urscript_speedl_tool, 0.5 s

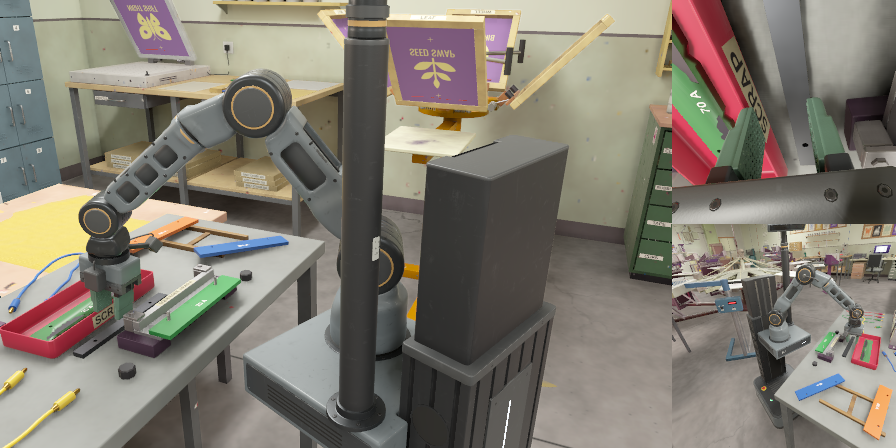R -411 541 926, -8 100 3, 92 9 -38, 39. Base. Camera 586, 0 37 93, 100 -1 0

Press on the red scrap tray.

speedl(in_tool([0.001, 0.001, -0.008, 0.00, 0.00, 0.00]), a=5)
rq_move(150)
set_base([0.000, 0.000, 0.000])
